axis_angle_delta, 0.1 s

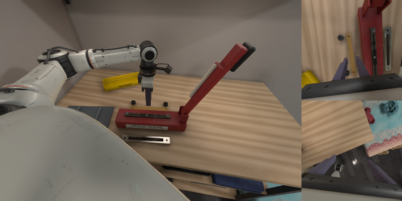R 518 -300 246, 0 0 -100, 0 -100 0, 128. L 453 335 76, 0 0 -100, -81 -59 0, 34. Base. Head 40 46. Camera 132 52 517, 53 45 -72, 64 -77 0

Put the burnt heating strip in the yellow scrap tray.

right position: 0.0 0.0 0.0
left position: -2.5 -1.8 2.9; rotation: 0.00 0.00 -1.00 0.5; gripper: 3.1
base: 0.0 0.0 0.0
